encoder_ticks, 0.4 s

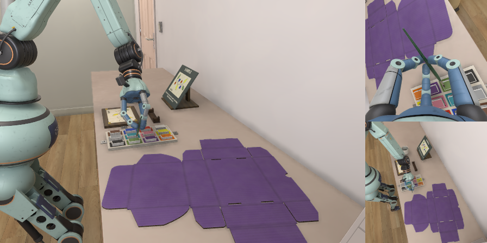R joints 21 26 125 -81 35 -65, 353 -306 102, 0 -65 -76, -48 66 -57, 10, tips 0 -13 146, 10 6 145, -12 7 147. Torso joints 278. Base. Camera 237 -1127 418, 28 89 -35, 96 -30 0
2284,2340,3465,1125,2451,1309,10,0,-13,146,10,6,145,-12,7,147,278,0,0,2048

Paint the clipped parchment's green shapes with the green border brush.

2284,2354,3466,1101,2449,1337,0,0,-12,146,6,3,143,-9,7,146,278,0,0,2048
